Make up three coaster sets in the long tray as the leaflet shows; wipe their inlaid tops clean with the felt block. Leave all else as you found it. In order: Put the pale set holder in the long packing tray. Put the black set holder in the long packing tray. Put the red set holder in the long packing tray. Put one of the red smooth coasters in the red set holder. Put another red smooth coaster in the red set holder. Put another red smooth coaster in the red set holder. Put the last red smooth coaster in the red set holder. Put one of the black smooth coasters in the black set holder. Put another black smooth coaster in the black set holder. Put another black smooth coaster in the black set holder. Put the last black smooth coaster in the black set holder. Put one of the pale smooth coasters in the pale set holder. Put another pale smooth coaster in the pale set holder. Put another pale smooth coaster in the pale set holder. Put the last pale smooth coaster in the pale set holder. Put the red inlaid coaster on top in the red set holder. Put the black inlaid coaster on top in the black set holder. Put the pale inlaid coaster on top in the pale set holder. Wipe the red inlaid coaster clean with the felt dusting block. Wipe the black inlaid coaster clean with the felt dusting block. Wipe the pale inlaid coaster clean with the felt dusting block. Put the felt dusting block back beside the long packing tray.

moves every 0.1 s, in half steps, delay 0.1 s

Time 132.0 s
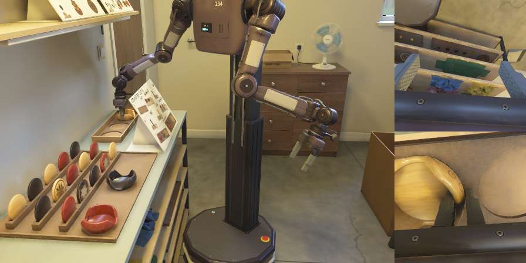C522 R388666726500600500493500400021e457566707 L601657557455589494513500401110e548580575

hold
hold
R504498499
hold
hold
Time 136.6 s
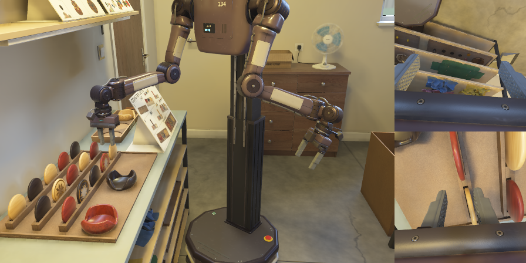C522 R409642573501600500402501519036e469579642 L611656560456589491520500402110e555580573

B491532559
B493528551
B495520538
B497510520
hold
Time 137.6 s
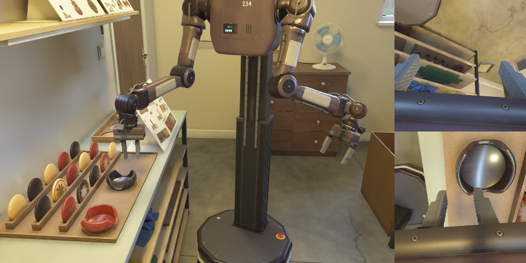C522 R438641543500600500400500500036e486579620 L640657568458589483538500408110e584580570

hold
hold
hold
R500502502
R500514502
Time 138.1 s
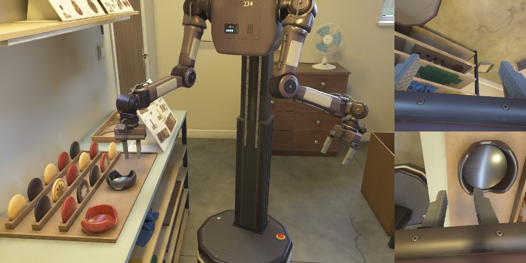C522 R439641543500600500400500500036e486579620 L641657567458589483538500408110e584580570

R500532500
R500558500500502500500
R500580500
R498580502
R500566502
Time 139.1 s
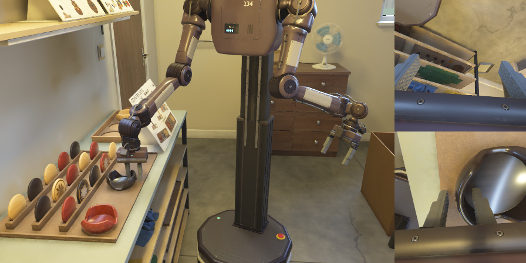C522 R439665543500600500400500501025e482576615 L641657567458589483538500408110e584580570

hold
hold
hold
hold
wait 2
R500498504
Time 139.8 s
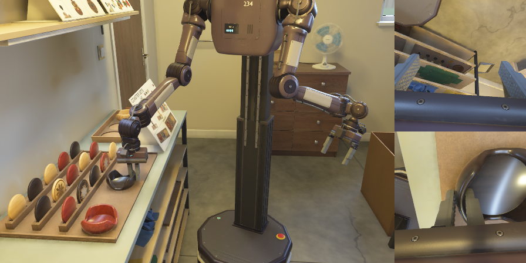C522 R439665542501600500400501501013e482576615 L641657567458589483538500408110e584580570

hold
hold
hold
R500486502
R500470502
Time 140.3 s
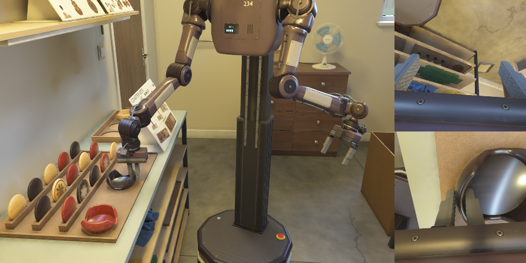C522 R439665543501600500400501501013e482576615 L641657567458589483538500408110e584580570

R502446502
R500424504
R496406506
R485402513502504500500
R456434534502514500500
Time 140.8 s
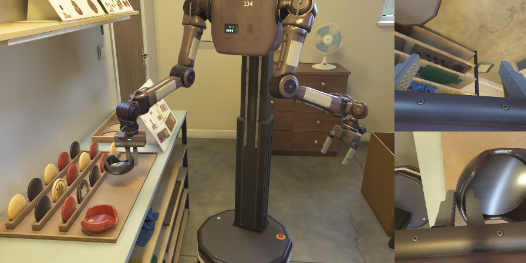C522 R438646543500600499400500502013e485579620 L641657567458589483538500408110e584580570

R425470557500524500500
R413490570500528500500
R414496574500528502500
R418498578500528502500
R422498580500530500500
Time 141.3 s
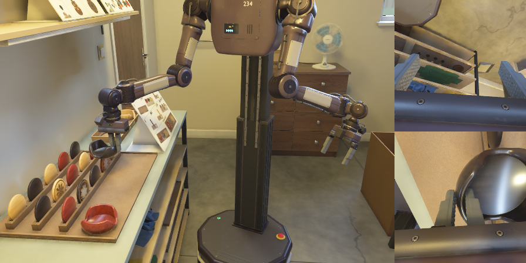C522 R417640560500600500403500525013e481579624 L640657567458589483538500408110e584580570

R426498583500530500500
R430498583500530502500
R434498587502530502500
R440498591502530502500
R443496595500532502500
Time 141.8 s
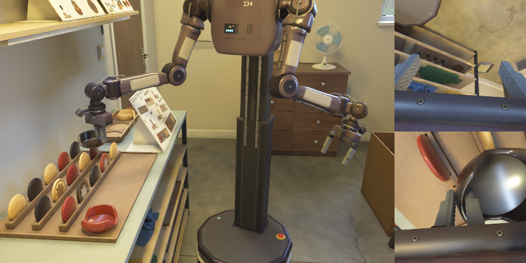C522 R397640582500600500414500551013e475578629 L640657567458589483538500408110e584580570

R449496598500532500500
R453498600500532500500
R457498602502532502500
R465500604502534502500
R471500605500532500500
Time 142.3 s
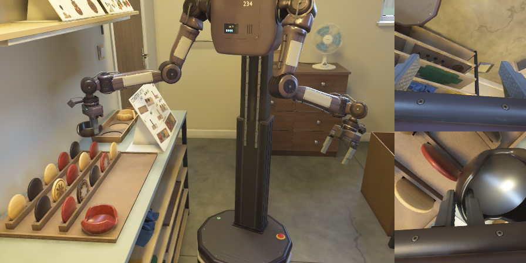C522 R383640610500600500434500575013e470577635 L640657568458589483538500408110e584580570

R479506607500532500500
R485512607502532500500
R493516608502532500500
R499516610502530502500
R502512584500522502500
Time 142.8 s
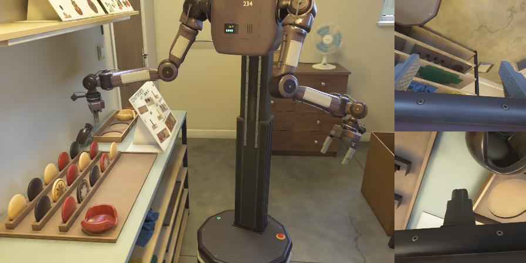C522 R378643639500600500460500592000e467577643 L640657568458589483538500408110e584580570

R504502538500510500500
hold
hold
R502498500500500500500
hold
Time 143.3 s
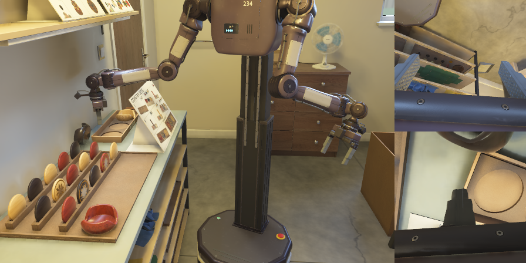C522 R378645647500600500467500594000e468577646 L640657567458589483538500408110e584580570

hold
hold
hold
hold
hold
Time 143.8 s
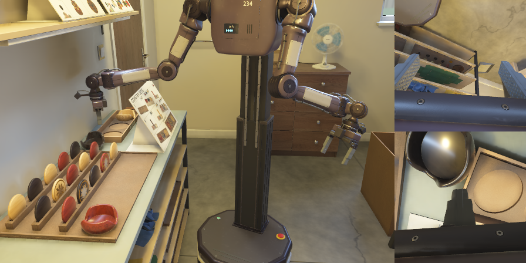C522 R378645647500600500467500594000e467577646 L640657568458589483538500408110e584580570

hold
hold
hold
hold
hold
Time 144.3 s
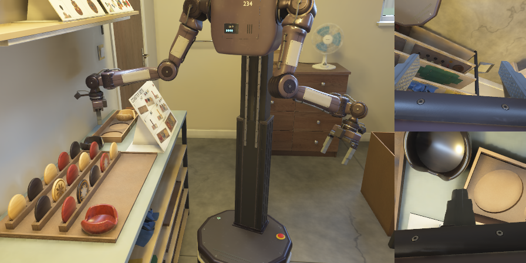C522 R378645647500600500467500594000e467577646 L640657568458589483538500408110e584580570

R492496490500500500536
R479496475
R462496450
R453494430500498502500
R470490410
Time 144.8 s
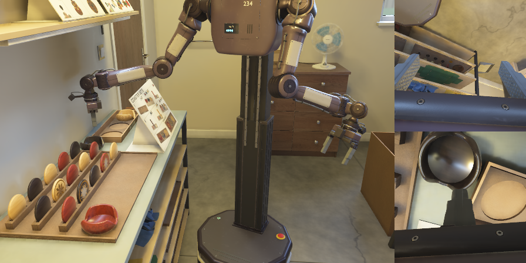C522 R371644639500600500467501594000e462574644 L640657568458589483538500408110e584580570

R499490400500498500500
R533492401500496500500
R558492411
R570494413
R572496415500498500500
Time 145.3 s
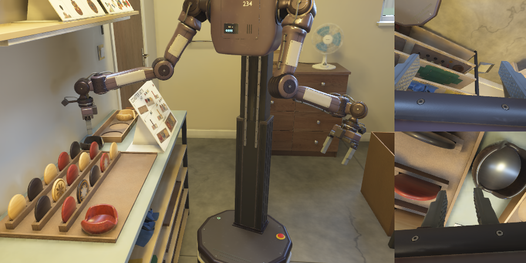C522 R377643613500600500465500594036e463573635 L640657567458589483538500408110e584580570

R568498415500496500500
R562498413
R552498408500498500500
R542498412500496500500
R527496435
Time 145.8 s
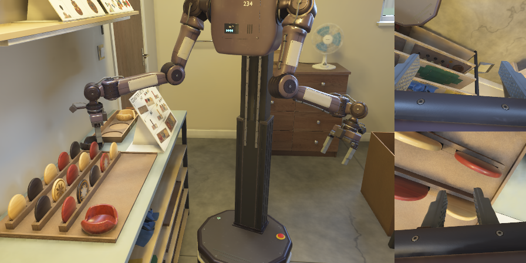C522 R394642588500600501462499593036e474578630 L640657567458589483538500408110e584580570

R514496461
R507498482
hold
R502498502
hold
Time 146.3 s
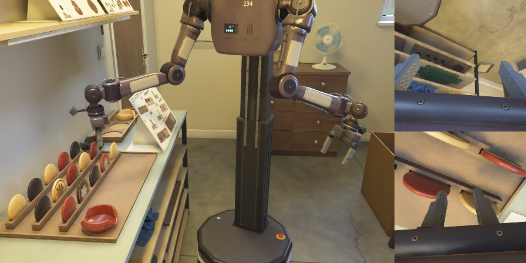C522 R396642580500600500461500592036e474577626 L640657568458589483538500408110e584580570

B501500499
B505501493
B514504481
B524506466
B533508454
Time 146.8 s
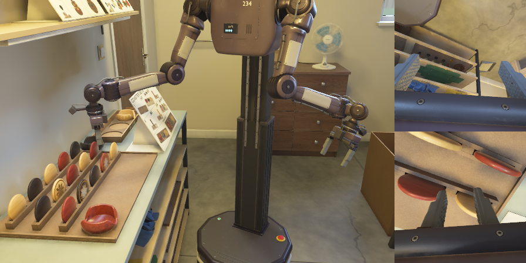C522 R394642584500600500465500594036e473577625 L637656561457589484535500406110e582580567

R498502494 B540509444
B546510437
B549510432
B550510430
B549510431
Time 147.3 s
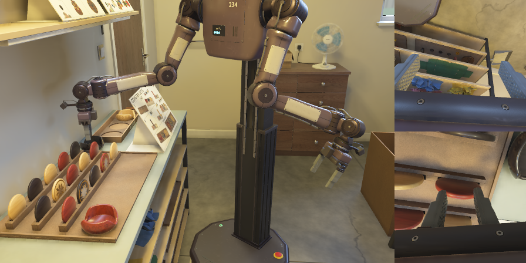C522 R378642599500600501488499599036e466577623 L610657521455589495512500401110e560580542

B546510435
B541509442
B534507452
B526506464
B516504477
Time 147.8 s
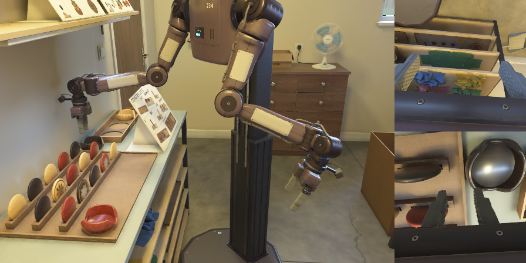C522 R367642618500600501510499600036e458577622 L576657491455589505490500401110e530580521

B507502489
hold
hold
hold
hold
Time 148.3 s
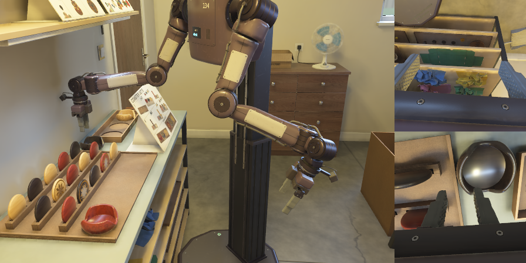C522 R367642622500600500513500599036e457577622 L572657489455589506487500401110e524580519

hold
hold
hold
hold
hold
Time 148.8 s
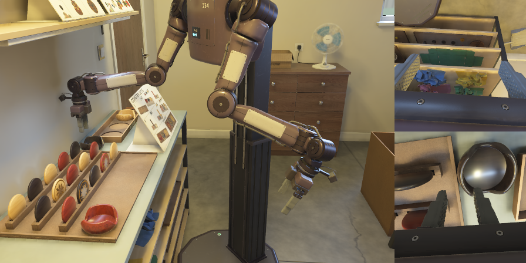C522 R366642622500600500513500599036e456577622 L571657488455589506487500401110e524580519

R503514501
R503536501
R503562501
R503582501500502500500
R503580501
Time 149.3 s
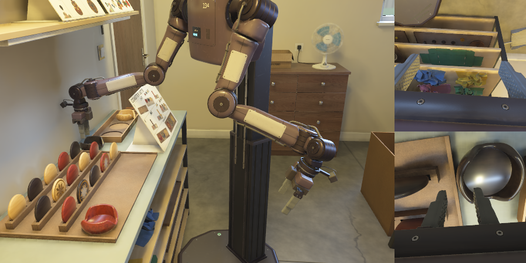C522 R367653622500600500513500599036e455576621 L571657488455589506487500401110e524580519

R503566501
R503542501
R503520501498500501464
R503508501
hold
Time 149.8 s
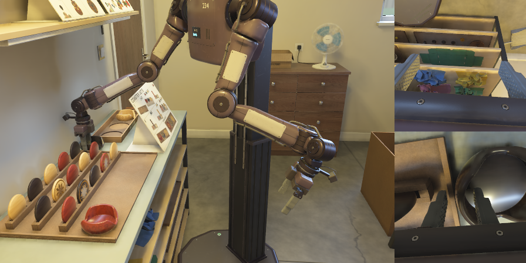C522 R367666622500600500514500599036e449573621 L571657488455589506487500401110e524580518

hold
hold
hold
R502498499
hold
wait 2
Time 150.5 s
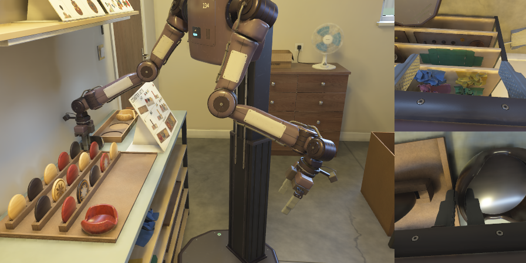C522 R367667622500600499514500599013e448572621 L571657488455589506487500401110e524580519

R503486501
R503470501
R503442501
R506422508
R515432542
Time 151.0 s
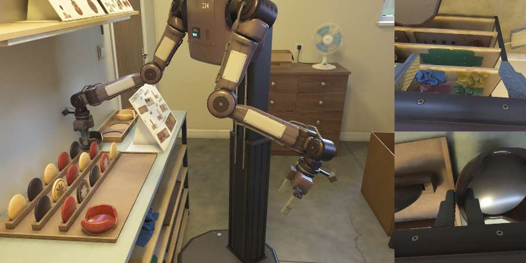C522 R367658622500600499514501599013e452575621 L571657488455589506487500401110e524580519

R524456577500498500500
R529478600500496500500
R530490606
R531496608502498499500
R530496606
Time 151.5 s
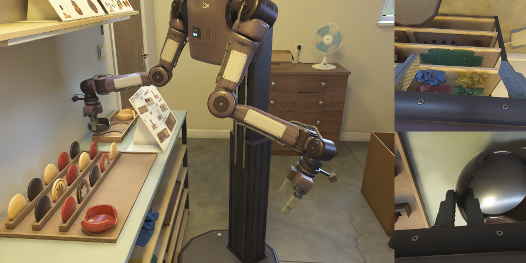C522 R374649648500600499511501599013e461579629 L571657488455589506487500401110e524580519

R532494605502498499500
R533494607501496502500
R533494607
R532496605502498499500
R527496596502498499500
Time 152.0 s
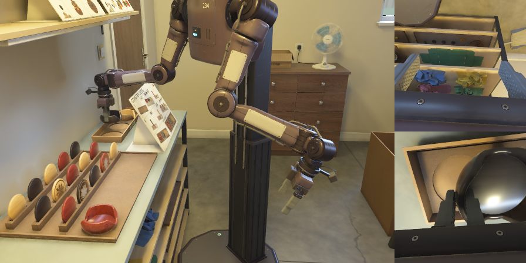C522 R381649675500600499509501600013e463579636 L571657488455589506487500401110e524580519

R525494584
R520494560
R512496537
R507498514
hold
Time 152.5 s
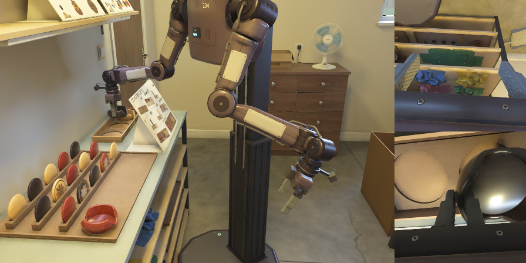C522 R386649692500600500508500600013e461576645 L571657488455589506487500401110e524580519

R504496498
hold
R503498501500498500500
R504510500500496500500
R504526498501496502500
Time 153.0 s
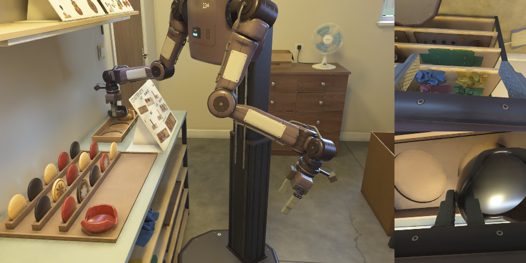C522 R386649692500600500507500600013e461576645 L571657488455589506487500401110e524580519

R504550495503496501500
R504562498
R502554499500498500500
R502536499
R502520499
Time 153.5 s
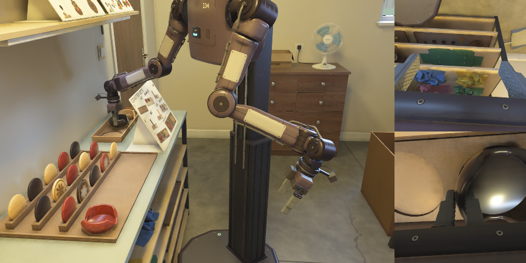C522 R386663692500600500504500600013e458574647 L571657488455589506487500401110e524580519

R504510500500500500510
R504502500500500500507
hold
hold
hold
